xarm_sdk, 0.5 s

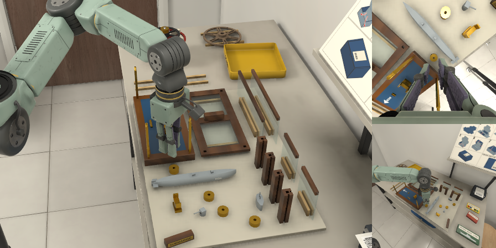R 610 -12 98, 1 0 -100, -71 -70 -1, 20. Base. Camera 458 -913 891, 16 76 -62, 98 -20 0
arm.set_servo_cartesian([609.6, -11.8, 98.1, -179.5, -0.1, -45.3])
arm.set_gripper_position(145)
base.move(0.0, 0.0, 0.0)

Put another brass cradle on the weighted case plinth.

arm.set_servo_cartesian([599.0, -112.1, 87.3, -179.9, -0.4, -80.2])
